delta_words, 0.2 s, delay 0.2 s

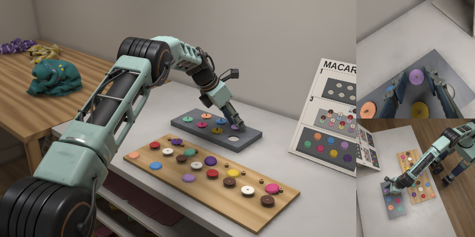R 174 574 1131, 49 84 24, 43 1 -90, 43. Camera 1421, -1 44 90, 100 3 0

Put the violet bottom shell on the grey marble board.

R left 7 up 21 near 3 cw 2
